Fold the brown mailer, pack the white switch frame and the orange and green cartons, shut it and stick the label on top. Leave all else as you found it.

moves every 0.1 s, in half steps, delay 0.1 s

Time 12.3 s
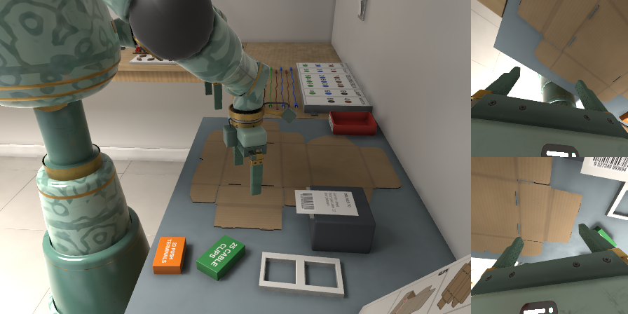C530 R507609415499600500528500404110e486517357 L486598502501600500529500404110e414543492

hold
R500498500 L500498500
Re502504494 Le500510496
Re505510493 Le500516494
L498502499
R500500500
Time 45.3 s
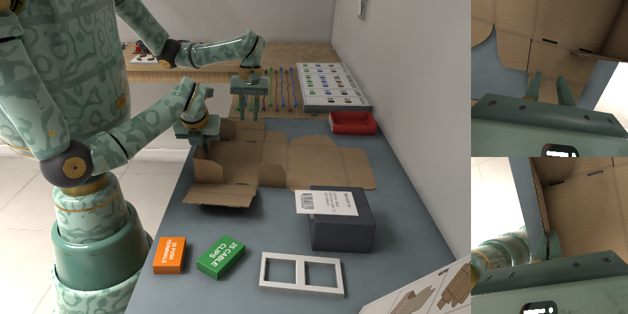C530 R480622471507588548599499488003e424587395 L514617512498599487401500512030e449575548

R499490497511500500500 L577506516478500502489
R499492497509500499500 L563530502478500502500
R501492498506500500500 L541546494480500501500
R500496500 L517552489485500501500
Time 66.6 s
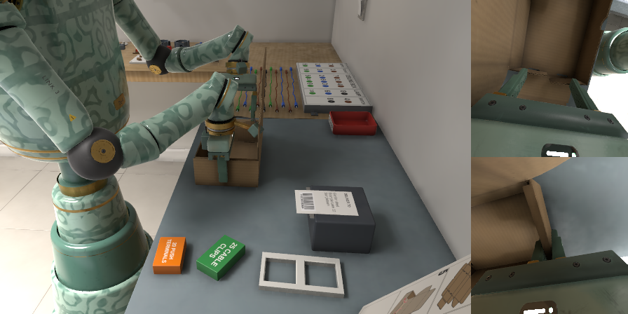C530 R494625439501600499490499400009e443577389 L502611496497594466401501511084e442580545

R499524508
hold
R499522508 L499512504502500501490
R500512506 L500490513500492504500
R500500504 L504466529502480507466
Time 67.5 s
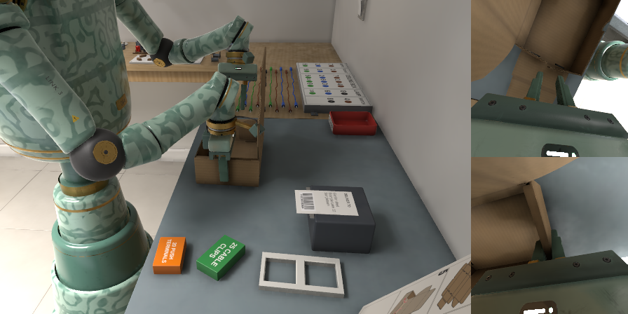C530 R495625439501600500489500401009e443578388 L502606504496594466401492490027e441575555

L502514580502438522500e478482541
L507520577504438523500e482484530
R500500500503500499500 L512528577504436523500e488488521
R501500498504500500500 L515536574504436523500e492492514
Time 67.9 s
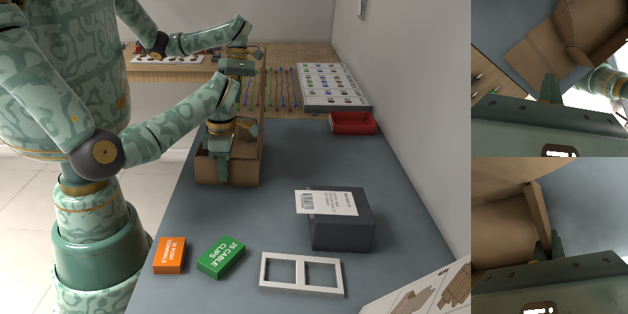C530 R494625439500600500489500401009e443578388 L502608524496594465423475441000e436572564

R499500497507500498500 L515544563502438522500e497500503
R499498497509500499500 L513548550502438522500e500504496
R500498500509500499500 L507556526505442521500e499512485
R500500500506500500500 L502558505504450518500
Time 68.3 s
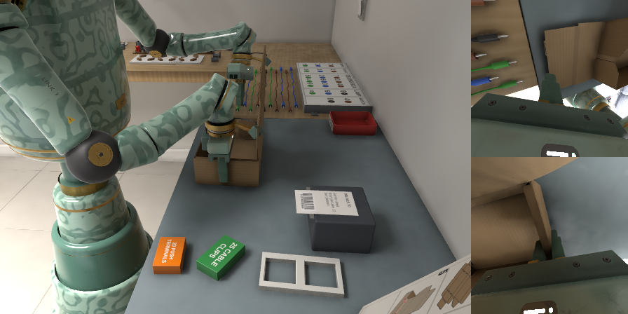C530 R494625439501600505489505401009e442578386 L505617538496593465464466413000e435571565

R500500500504500500500 L499536497502470511500
L499512497
hold
R498500499 L500500500501500498500
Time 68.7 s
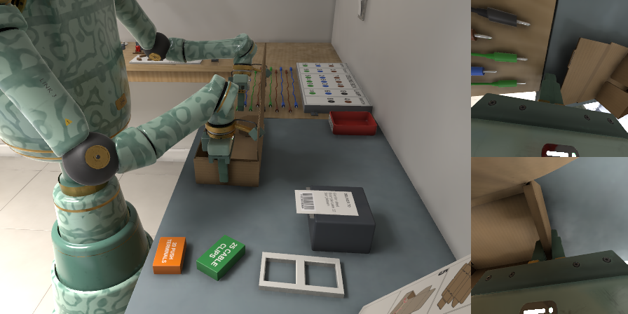C530 R494625439501600508489508401009e441578385 L506625539496594465490465407000e435573562

L500500500
hold
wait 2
L498498499
R498500499 L496496499
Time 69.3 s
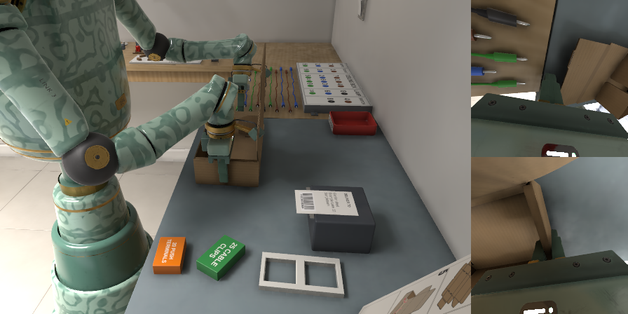C530 R494625439501600508489508401009e441578385 L506625539496594465490465407000e435573562

hold
hold
R498498499
hold
L498500493
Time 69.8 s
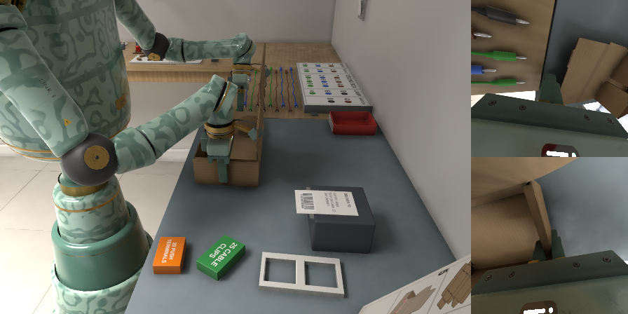C530 R494625439501600508489508401009e441578385 L505625539496594465490465407000e435573563

L498500482
R500500500500500500500 L497492480
R500500500497500501500 L497478484497500501500
R499500502496500500500 L497468486494500500500
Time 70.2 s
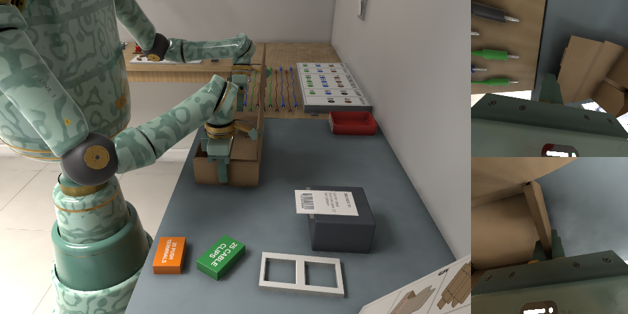C530 R494625439501600507489507401009e441578385 L505624535496594465490465407000e435574562

R499500502494500500500 L498464482491500501500
R499500504493500502500 L497462475491500501500
R499498504493500502500 L497462469491500501500e505496504
L495454462496500500516e507494503
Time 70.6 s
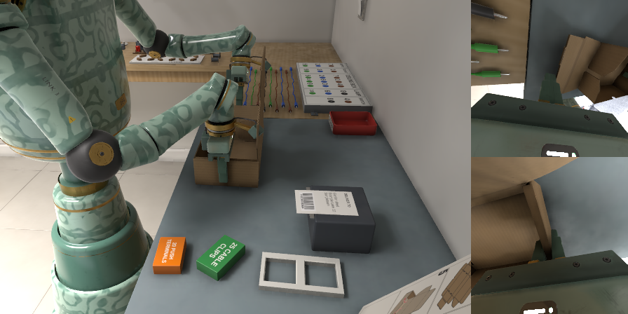C530 R494625439501600501489501401009e442578387 L504616531496592460490460409000e435572565

L495444457502500501500e516486508
L493446455509500499518
R499500502500500500500 L495458462511500498500
L496468464511502498516
